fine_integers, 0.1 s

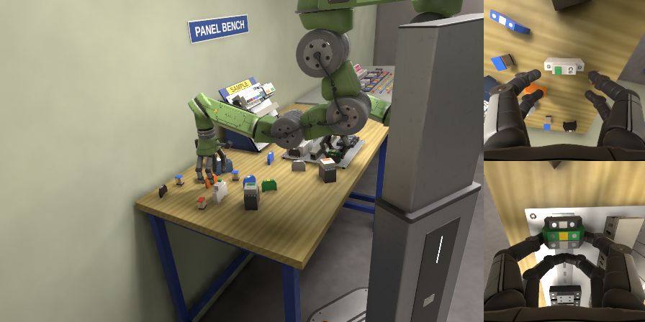R 362 -102 41, 0 1 -100, 87 50 1, 48, tips 18 -33 145, 18 32 145, -18 5 139, -18 -4 139. L 396 435 100, 0 0 -100, -65 76 0, 73, tips 18 45 146, 18 -44 147, -18 -44 146, -18 44 147. Base. Camera -576 737 614, 83 -36 -42, -44 -89 -10
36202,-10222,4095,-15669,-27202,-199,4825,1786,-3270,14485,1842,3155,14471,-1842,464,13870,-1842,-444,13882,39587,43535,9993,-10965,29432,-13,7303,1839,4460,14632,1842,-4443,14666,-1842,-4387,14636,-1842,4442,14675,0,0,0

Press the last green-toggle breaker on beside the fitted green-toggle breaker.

35934,-10330,2991,-15682,-27248,-4,3365,1886,630,12885,1842,-1945,11971,-1842,-2136,12070,-1842,2156,12082,39616,43509,9750,-10973,29451,-1,6907,1839,4160,14632,1842,-4143,14666,-1842,-4087,14636,-1842,4142,14675,-2,11,4
